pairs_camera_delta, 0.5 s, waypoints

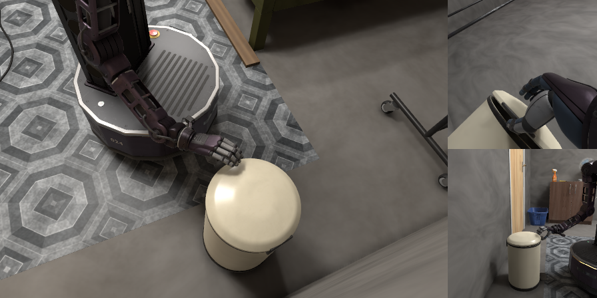R 21 27 853, 69 63 36, 60 -22 -77, 49, tips 13 8 104, 18 70 105, 3 69 105, -11 70 102, -23 71 92. Camera 1137, 8 -48 -87

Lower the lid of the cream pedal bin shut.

position x=-2 y=+13 z=+21 rotation rx=-0.1 ry=+0.1 rz=-0.2 grip=-2 thumb thumb_x=+0 thumb_y=+1 thumb_z=+1 index index_x=+0 index_y=-1 index_z=+0 ring ring_x=+0 ring_y=-1 ring_z=+0 little little_x=+0 little_y=+0 little_z=+0
